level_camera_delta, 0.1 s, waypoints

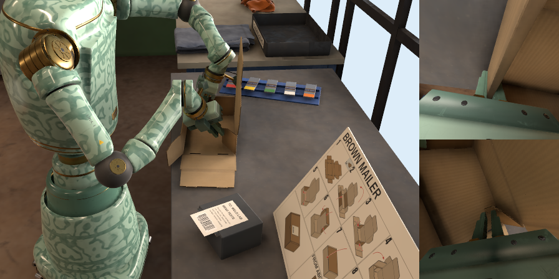R 28 738 1155, 49 81 32, 87 -45 -20, 10. L -28 764 1357, -33 94 1, -4 0 -100, 9. Base. Camera 794, 0 55 83, 100 0 0

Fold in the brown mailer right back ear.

R524495513484503493501 L500501500501500502491 B500500500
